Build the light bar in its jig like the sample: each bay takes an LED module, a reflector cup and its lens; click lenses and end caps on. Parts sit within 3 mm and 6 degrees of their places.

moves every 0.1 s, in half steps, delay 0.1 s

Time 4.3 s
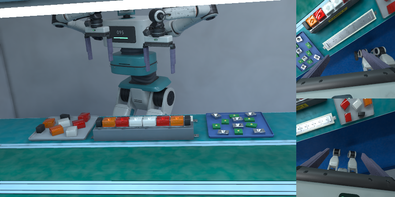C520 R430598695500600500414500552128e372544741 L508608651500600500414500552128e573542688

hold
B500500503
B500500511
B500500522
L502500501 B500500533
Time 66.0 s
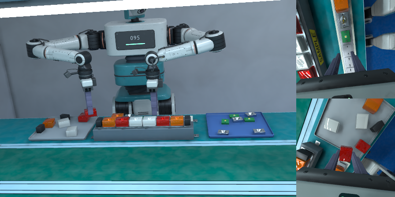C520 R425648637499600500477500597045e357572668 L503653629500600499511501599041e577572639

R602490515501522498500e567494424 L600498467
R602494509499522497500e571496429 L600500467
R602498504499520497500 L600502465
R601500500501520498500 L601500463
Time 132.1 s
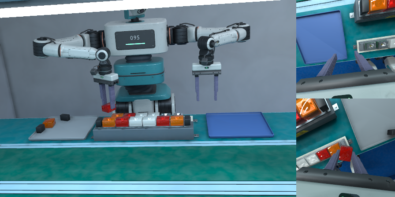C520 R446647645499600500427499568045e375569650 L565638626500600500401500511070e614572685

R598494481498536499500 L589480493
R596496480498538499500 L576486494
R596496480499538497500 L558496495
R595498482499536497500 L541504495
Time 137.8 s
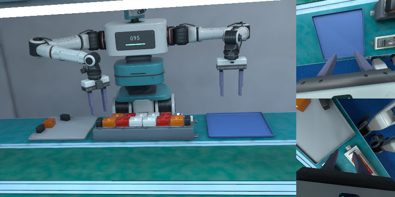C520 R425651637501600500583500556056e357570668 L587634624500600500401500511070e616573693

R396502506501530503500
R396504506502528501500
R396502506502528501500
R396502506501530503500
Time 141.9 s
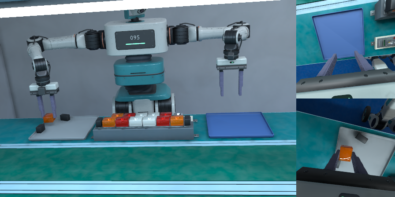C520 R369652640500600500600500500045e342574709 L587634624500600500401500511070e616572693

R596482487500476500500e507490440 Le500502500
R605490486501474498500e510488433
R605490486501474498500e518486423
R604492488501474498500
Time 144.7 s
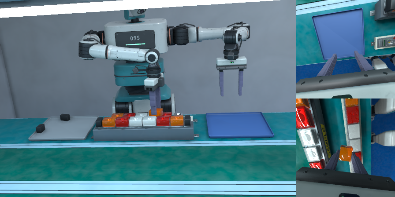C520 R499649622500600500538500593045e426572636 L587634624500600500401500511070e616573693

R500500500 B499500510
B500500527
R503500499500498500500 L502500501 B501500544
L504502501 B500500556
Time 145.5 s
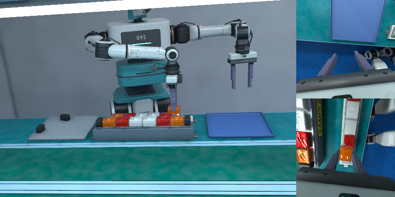C520 R524649630500600500513500599045e450572626 L609635654500600500401500486070e619573728

L498498499 B500500515
R496500499 L497498497
hold
hold
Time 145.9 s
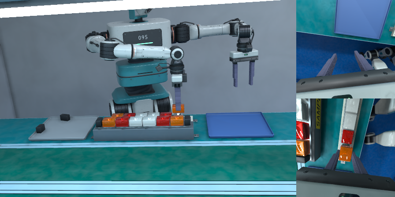C520 R526649631500600500510500599045e452572625 L610634657500600500401500483070e619573731

hold
R500512500
R501526498500502500500
R501532498
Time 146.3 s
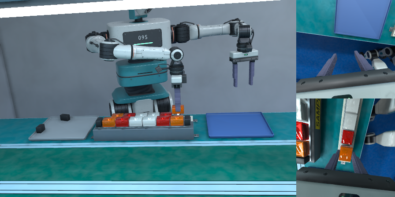C520 R526652631500600500511500599045e452573625 L610634657500600500401500483070e619573731

R501532498
R500528500
R500522500
R500516500
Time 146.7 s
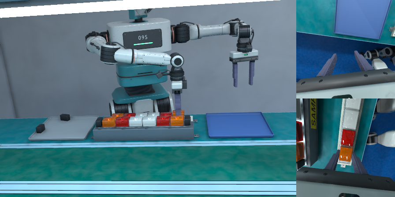C520 R526658630500600500511500599045e452577625 L610634657500600500401500483070e619573731

R500516500
R500516500
R500520500
R500522500
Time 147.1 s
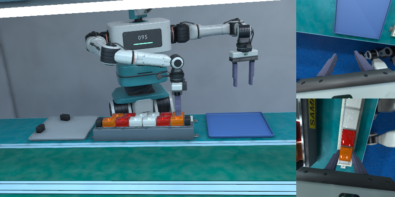C520 R526659630500600500511500599045e453577625 L610634657500600500401500483070e619573731

R500520500
R500512500
R500506500500500500510
R500504500500500500508
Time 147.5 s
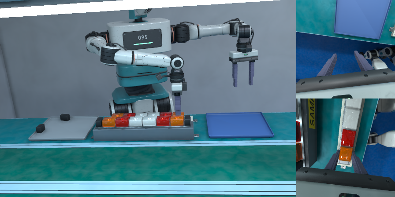C520 R526659630500600500511500599045e452577625 L610635657500600500401500483070e619573731

hold
hold
hold
hold
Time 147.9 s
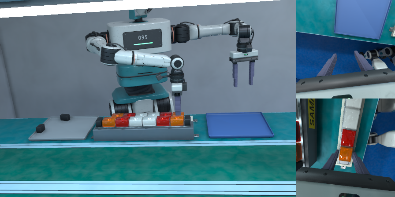C520 R526660630500600500511500599053e452578625 L610634657500600500401500483070e619573731

hold
hold
R500478500
R496460500
R466464499
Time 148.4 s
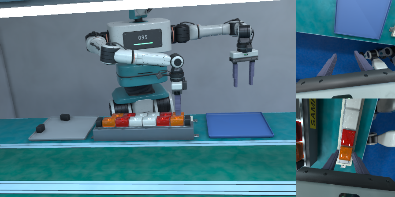C520 R526655631500600500511500599053e452575625 L610634657500600500401500483070e619573731

R434478497500502500500
R409488496
R396492495500502500503
R392496496
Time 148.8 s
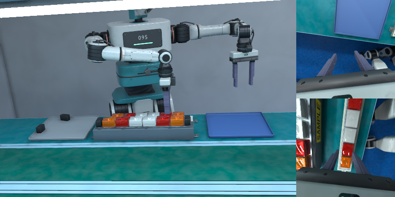C520 R507652630501600499512501599053e433571620 L610634657500600500401500483070e619573731

R389498497
R389498497
R390498495501502503500
R390498495
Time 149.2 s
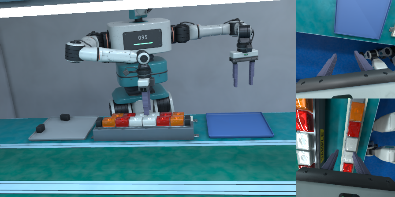C520 R486651629501600499513501599056e415570620 L610634657500600500401500483070e619573731

R389500497e392492532
R389500497e395492542
R390500495501502503500e397498552
R390500495e397502562
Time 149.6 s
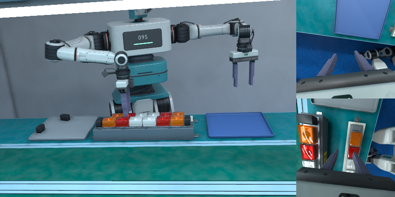C520 R459651628501600499514501599056e384569631 L610634657500600500401500483070e619573731

R391500497e405504572
R392500496e407506581
R392502496502502501500e414510591
R390502495
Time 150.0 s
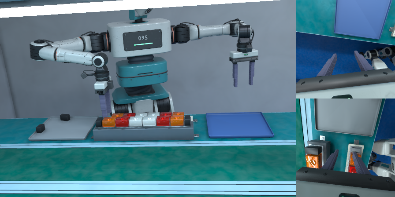C520 R434651627501600500515500599056e363571650 L610634657500600500401500483070e619573731

R392502496499502502500
R392500496
R390500495
R390502495501502503500
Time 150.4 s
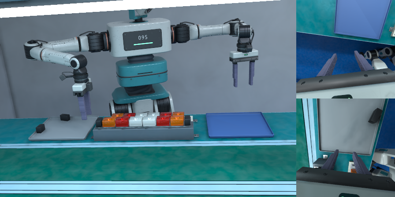C520 R410651626501600499516500599056e351574673 L610634657500600500401500483070e619573731

R392504496
R392504496
R390502495499502502500e492516568
R391504497
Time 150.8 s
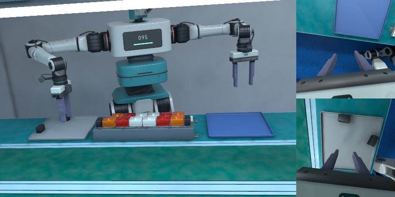C520 R386652626501600500517500599056e347577690 L610634657500600500401500483070e619573731

R394506496
R405506496
R418506495499502502500
R437510496
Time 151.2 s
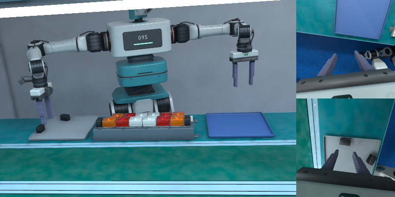C520 R366653625501600500518500598056e347578697 L610634657500600500401500483070e619573731

R456510497
R478506500
R494502500
hold
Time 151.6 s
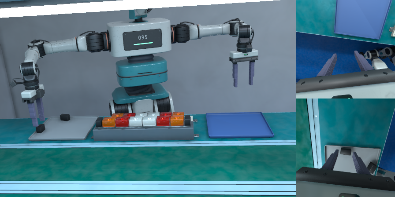C520 R358654625500600500518500598056e347578699 L610634657500600500401500483070e619573731

hold
R503508499
R504518501e501506498
R502528501e500504494
R500532500e500502494
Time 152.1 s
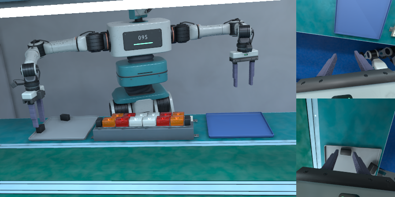C520 R359657625500600500518500598056e347578698 L610634657500600500401500483070e619573731

R499522502
R501508498
hold
hold
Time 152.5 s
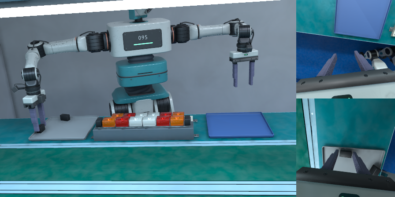C520 R359661625500600500518500598056e347579698 L610634657500600500401500483070e619573731

R500500500500500500460
R500500500500500500460
R500500500500500500460
R500500500500500500460
R500500500500500500490
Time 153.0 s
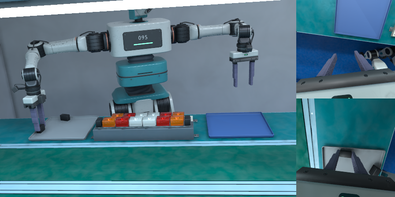C520 R359661625500600500518500598045e347578698 L610634657500600500401500483070e619573731

R500500500500500500490
R500500500500500500490
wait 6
R500480500
R504462501
R526462506
R552468510502498501500
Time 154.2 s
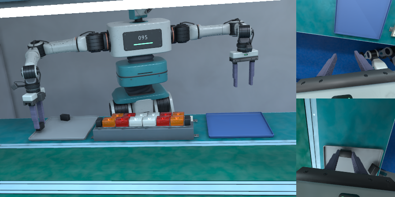C520 R359657625500600499518501598045e347578699 L610634657500600500401500483070e619573731

R574474514
R588480516501498498500e500500489
R594486518501498498500e500506485
R594488518501498498500
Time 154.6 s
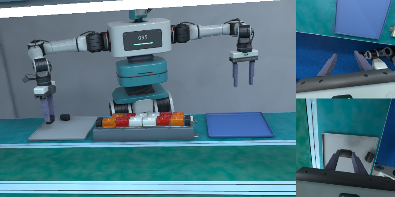C520 R377651628500600500517501599045e347579696 L610634657500600500401500483070e619573731

R595490516501498498500
R596492519501498498500
R597494517501496498500
R595494516
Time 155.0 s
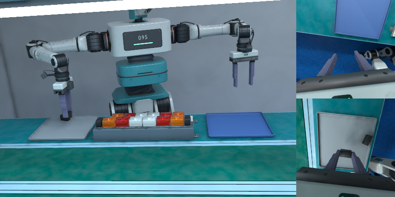C520 R398649632499600500515500599045e348576685 L610634657500600500401500483070e619573731

R594496518501498498500
R596498519
R597500517501498498500
R595500516e546480402 Le500502500
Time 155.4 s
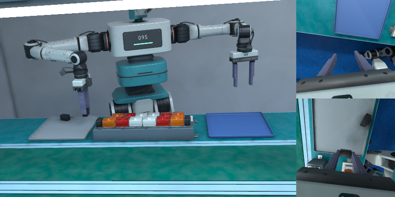C520 R419648636500600500514500599045e353573666 L610634657500600500401501483070e619573731

R585502513501498498500
R571506511
R554510511501498498500
R535512510
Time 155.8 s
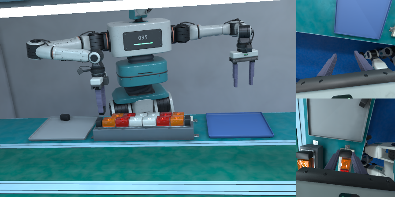C520 R435649639500600500512500599045e362570651 L610634657500600500401501483070e619574731

R517508505498498499500
hold
hold
hold
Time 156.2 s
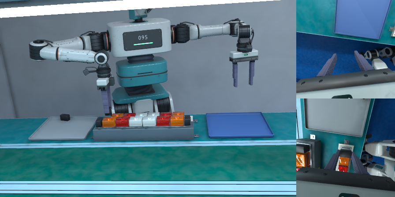C520 R440650640500600500511500599045e366571646 L610634657500600500401500483070e619574731

hold
R500512500
R500524500
R501530498
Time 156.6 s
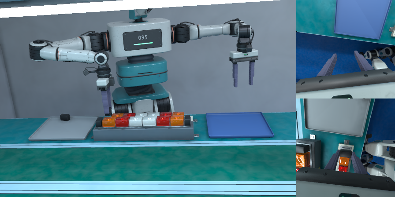C520 R440652640500600500511500599045e367572646 L610634657500600500401500483070e619574731

R501530498
R500524500
R500518500
R500514500
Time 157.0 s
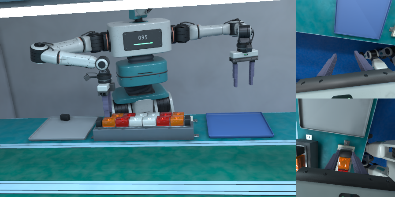C520 R440658640500600500511500599045e367574645 L610634657500600500401500483070e619574731

R500512500
R500512500
R500516500
R503516499
